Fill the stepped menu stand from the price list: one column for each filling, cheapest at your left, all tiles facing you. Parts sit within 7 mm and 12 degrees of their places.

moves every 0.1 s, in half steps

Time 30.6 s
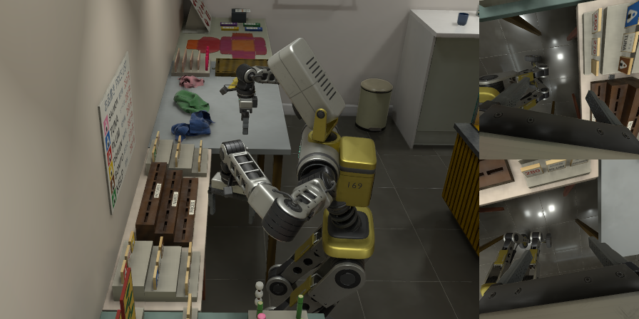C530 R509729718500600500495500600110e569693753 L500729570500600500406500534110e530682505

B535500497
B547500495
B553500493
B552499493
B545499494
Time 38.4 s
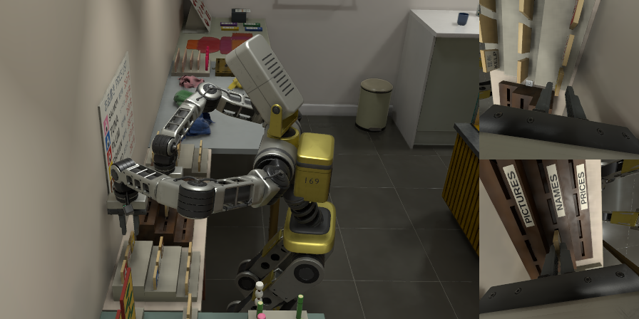C530 R446751616500600500600500502006e475682681 L424747572500600500400500498026e478683524

hold
R499504502 L500510500
R499510502 L500522500
R500516500e500502497 L501532498
R500520500e499504494 L500534500499500502500
R500522500 L500528500
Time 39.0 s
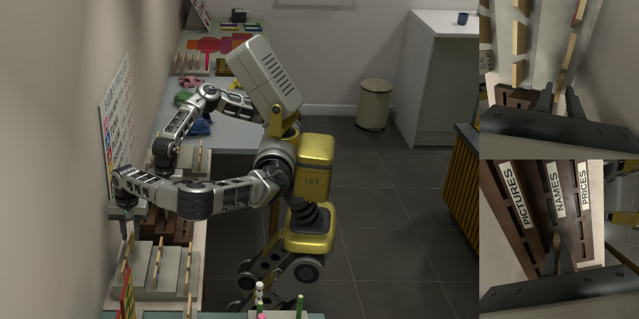C530 R446754616500600500600500502006e475683680 L424753572500600500400500498026e477685524

R500522500500500500519 L502518501500500500474e496514499
L500508500e497512498
hold
hold
R500498500
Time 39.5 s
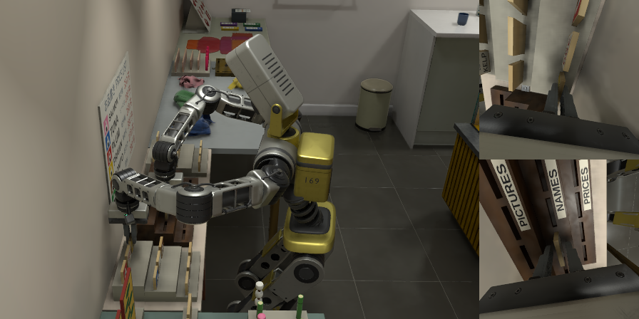C530 R446756616500600500600500502025e475684680 L424755572500600500400500498007e476687524

R500480500
R500456500500502500500 L500498500
R499434502500512500500 L500480500
R500426507500524500500 L500456503
R500434534500544500500 L502438511
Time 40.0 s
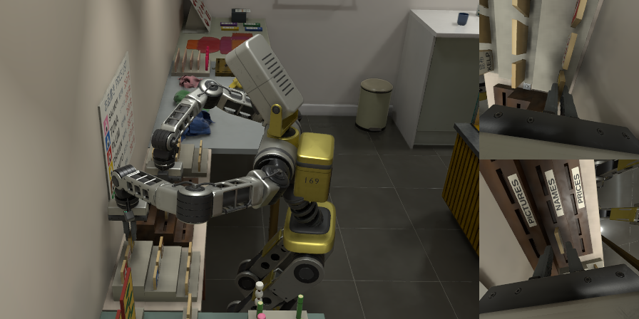C530 R445746617500600500600500496025e477678681 L424753572500600500400500498007e477686523

R500450562500564500500 L501434526
R498468585500576500500 L502442556
R497482596500580500500 L502452583e471462551
R496490601498580499500e528470577 L505466600
R498494602500582500500 L505474602
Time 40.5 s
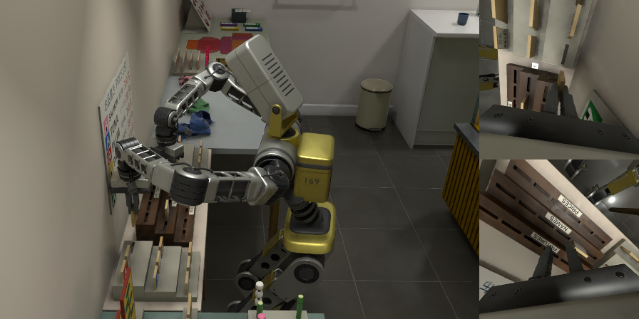C530 R445736639500600500574500433025e482668699 L425737588500600500400500498007e472677533

R499498600500582500500 L505482602
R499502600501582498500 L507486603
R499504600501582498500 L506490605
R499504600500580500500 L506492605
R497506599500580500500e540488554 L504494604e477486590
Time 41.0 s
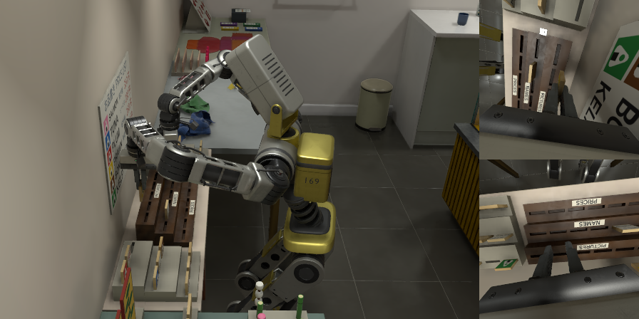C530 R445736665500600500508500400025e492664718 L427733616500600500400500498007e463673554

R496508601500582500500e540490546 L506496605
R499510600500582500500e535508555 L506498605
R499512600500580500500e530530564 L504498607
R499516600501580498500e529542565 L504500607
R497516599501582498500e530542558 L506504605
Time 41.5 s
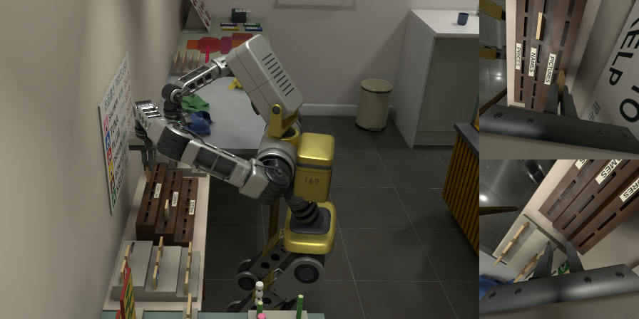C530 R444739692500600499438499421025e502668733 L428733644500600500400500498007e459672579

R497518599503582500500e530542554 L504506604
R497520599502580501500e530540547 L504506604
R497524596500578500500e532536541 L505512602
R499526590500572500500e525536533 L506516598
R499530570501554498500 L503522578
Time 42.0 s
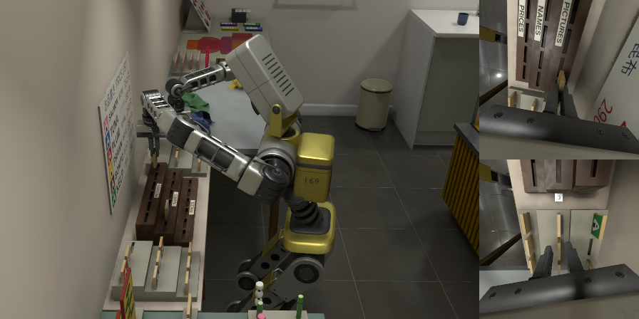C530 R444744716500600499403500476025e510679745 L429735669501600500400501498007e463680608

R499534549502534501500 L502528556
R498532523502516501500 L499530529
R500524507 L499526509
R498514499500500500500e498512503 L498514499
L500506497
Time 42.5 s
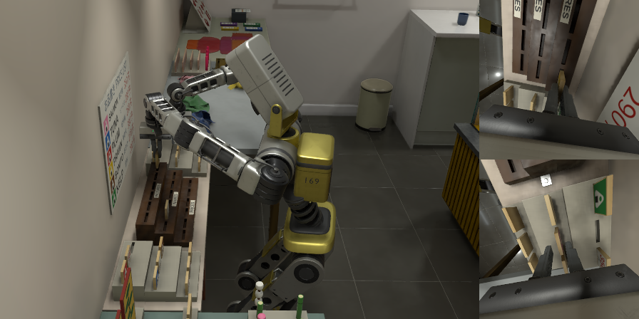C530 R444752724500600500400500498025e511683748 L430742679500600500400500498007e466686617

hold
hold
R500510500 L500504500
R501522498 L500510500
R501532498 L499518502
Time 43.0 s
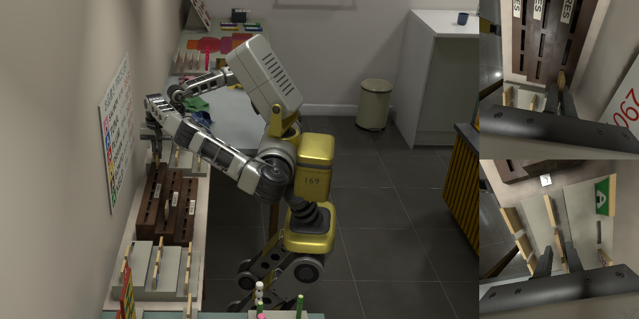C530 R444754724500600500400500498025e510684748 L430743679500600500400500498007e466687616

R500532500 L500520500
R500528500 L500522500
R500518500500500500474 L500520500500500500519
R500510500 L500514500
hold
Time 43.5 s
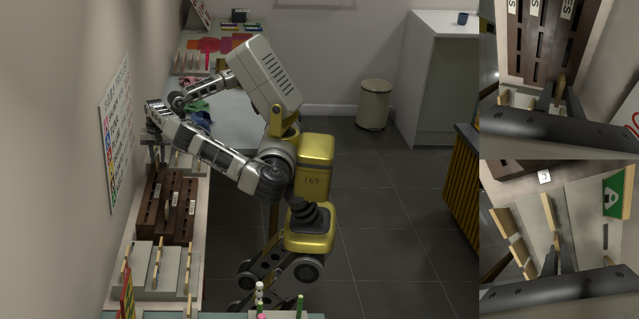C530 R444760724500600500400500498007e509686748 L430748679500600500400500498026e465689616

hold
R500500500 L500496500
R500486500 L500474500
R500466500500498500500 L500450500
R500440500500486500500 L501430496
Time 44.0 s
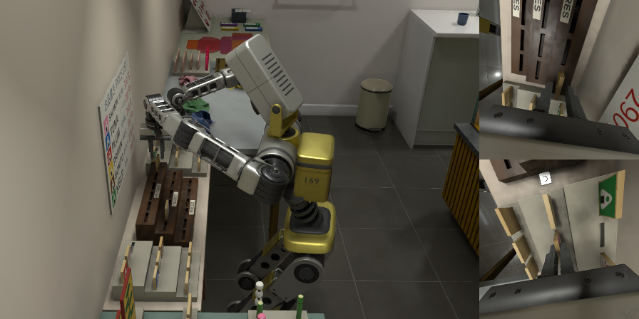C530 R444755724500600500400500496006e510685748 L430741679500600500400500498026e466687616

R500422500500470500500 L502426487
R500416497500448500500 L503438458
R499418492501426498500 L510460428
R494424474501410498500e492472484 L515478405
R490430456500402500500 L519490395
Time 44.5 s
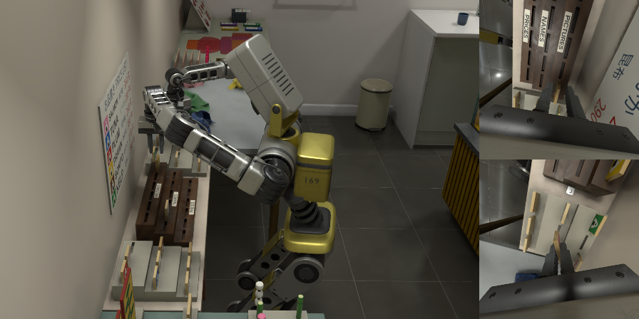C530 R443734721500600500420500439006e511679746 L432729662500600500400500498026e462675599

R488440442500400500500 L518500392
R485452432500398500500 L518506392e496476389
R482464426500398500500 L517510391e504482392
R483470421500398500500 L517512391e510490394
R481478417500400500500 L517516391
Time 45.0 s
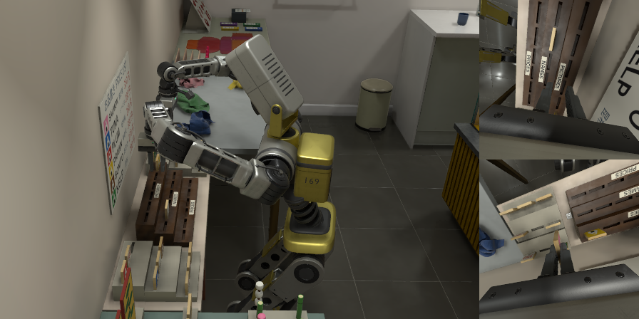C530 R439723702500600500501500400006e502675738 L437731634499600501400499498026e461669569

R481486417500400500500 L517518391
R482494416500398500500e458496455 L517518394
R482498416500398500500e458500452 L517518394
R482504416500398500500e457504450 L517522394
R481512417498400499500e459510448 L516524396
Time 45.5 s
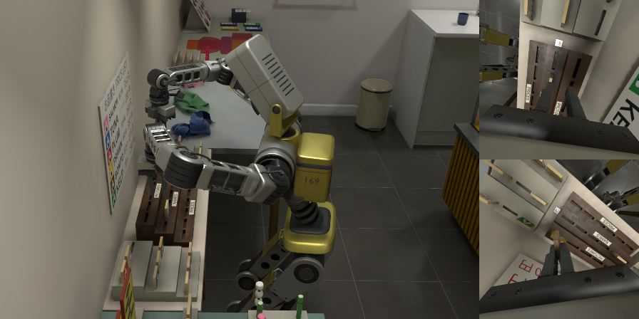C530 R434722679500600501581500441006e491674725 L441736605500600501400500498026e469672542

R481522420498404499500 L516526396
R482534426499410502500 L516528396
R486546441499430502500 L515532397
R490558459500454500500 L515534400e560542430
R495560479500476500500 L512536418
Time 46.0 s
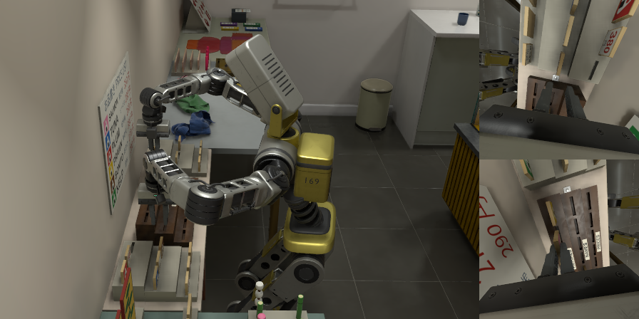C530 R430734663500600500600500501006e482681714 L445745578500600501400500498026e483683519

R499554492 L509538440
R500540500 L506538467
R500528503 L504532488
R499516502 L501518498
R500506500
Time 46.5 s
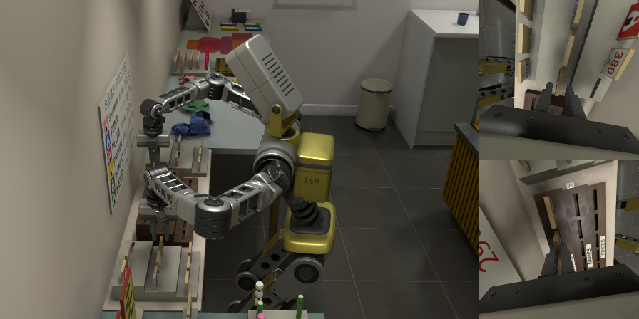C530 R430742663500600500600500502006e480685715 L447752572500600500400500498026e489689514

hold
hold
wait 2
R500494500
R499492502
R500490500
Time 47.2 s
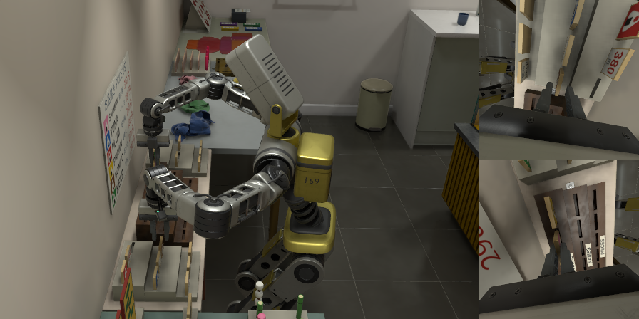C530 R430741663500600500600500502006e480685715 L447752572500600500400500498026e488689514

R500492500 L500502500
R500502500 L500512500
R500514500 L500522500
R500524500 L500530500e496518499
R500522500 L500532500
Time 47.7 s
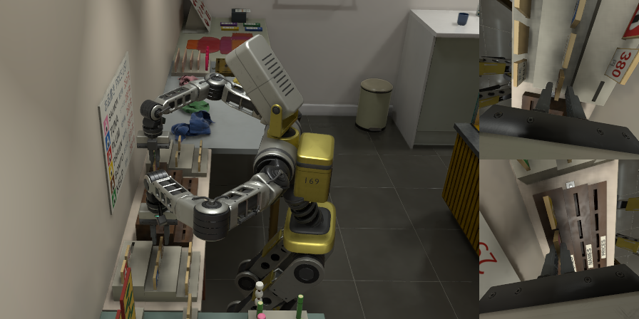C530 R430743663500600500600500502006e480686715 L447757572500600500400500498026e488691514

R500514500 L500522500
hold
L500500500
hold
R500502500
R500508500 L500506500
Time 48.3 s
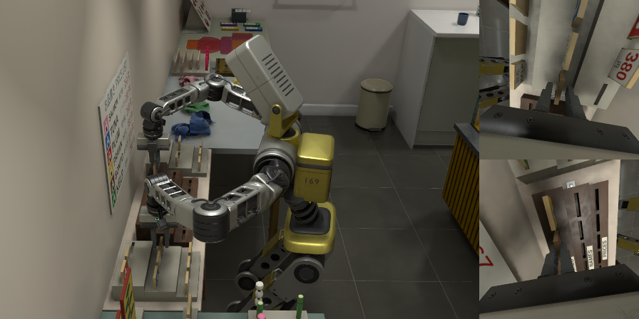C530 R430745663500600500600500502006e480687715 L446759572500600500400500498026e487692514

R500516500 L500512500
L500510500
R500504500
hold
hold
R500500500500500500519 L500500500500500500474
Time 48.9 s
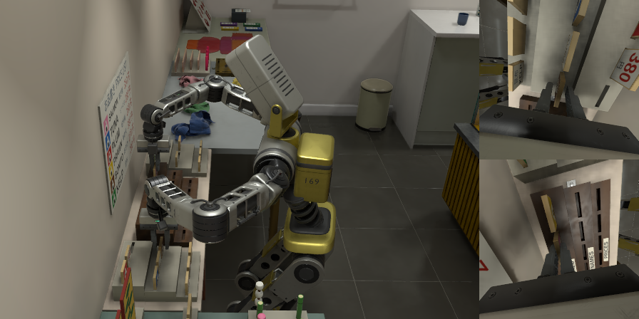C530 R430747663500600500600500502006e480688715 L447760572500600500400500498026e487693514

hold
hold
hold
R500490500 L500490500
R500470500 L500472500
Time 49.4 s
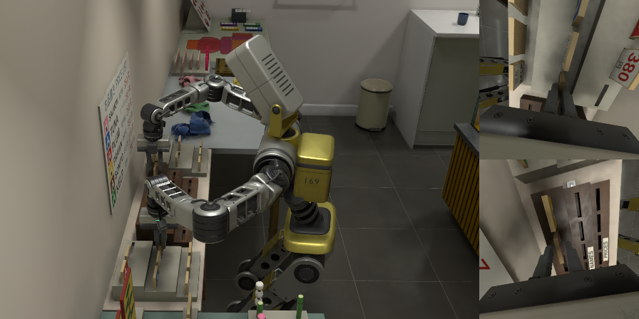C530 R430745663500600500600500502025e480688715 L446759572500600500400500498007e487692514

R499452502 L498448506
R500444507 L496426516
R495452528 L487418535
R490466559e518480526 L479426556
R485482583e522492538 L473442575
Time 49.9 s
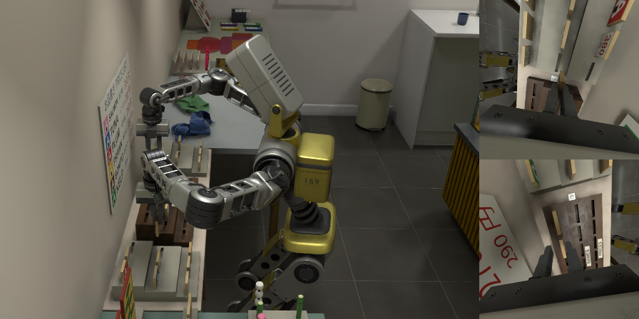C530 R428733672500600500600500502025e483682717 L443741581500600500400500498007e483685519

R483496596e523504544 L470458587
R481508598 L469474591
R481516598 L467486594e446466582
R482522593 L468496593e451472585
R484530590 L467504590
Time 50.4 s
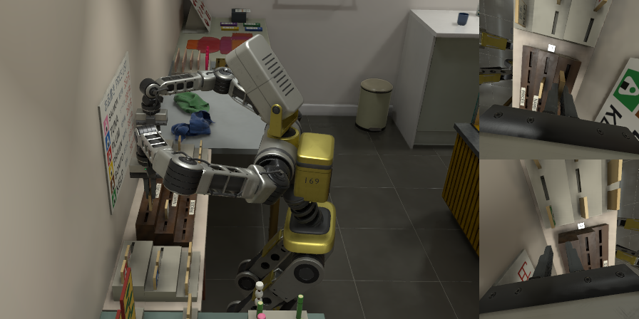C530 R424737697500600500600500502025e488685728 L435735606500600500400500498007e468675539

R487536577 L473512579
R490542555 L481522558
R493540530 L488526533
R496534512 L495526511
R500522503 L499520502
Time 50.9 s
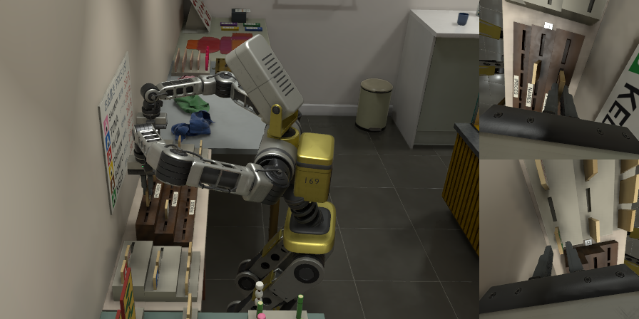C530 R422746707500600500600500502025e490690732 L431741616500600500400500498007e462677552

L501510498
hold
hold
R498510499 L498504499
R500522500 L499510502
R500532500 L499518502
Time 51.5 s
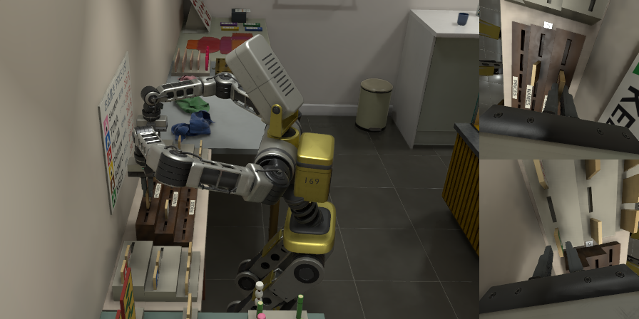C530 R422749707500600500600500502025e490692732 L431742616500600500400500498007e461678552

R500532500 L500522500
R500528500 L500522500
R500518500 L500518500
R500508500 L500512500
hold
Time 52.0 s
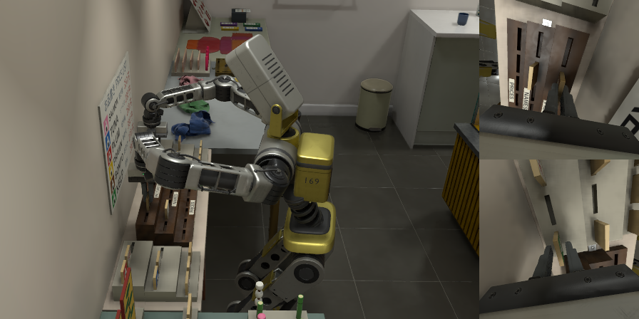C530 R422755707500600500600500502025e489695733 L431748616500600500400500498007e460680552

hold
R500500500500500500474 L500500500500500500519
hold
hold
hold
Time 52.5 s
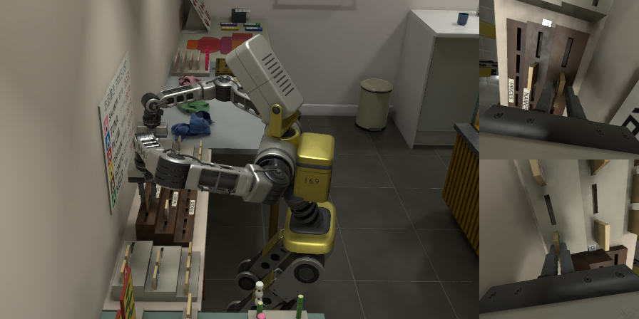C530 R422755707500600500600500502006e489695733 L431748616500600500400500498026e460680552

R500496500 L500496500
R500478500 L500474500
R500456497 L500448500
R501428491 L501432496
R503412482 L499434484e516470492
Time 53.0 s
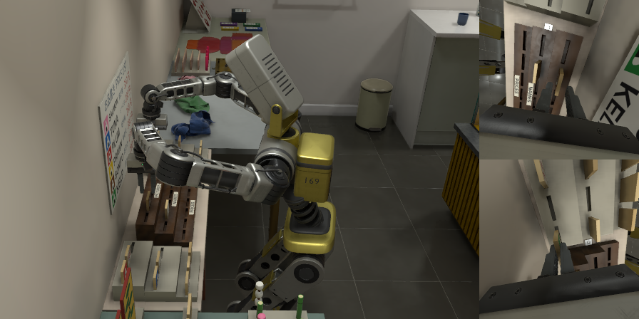C530 R422744706500600500600500502006e490691732 L431737616500600500400500498026e462676551

R505410462 L497450453
R508422437 L492470418
R511436419 L493488394
R513450411 L492498388
R513462406e484470457 L492504388
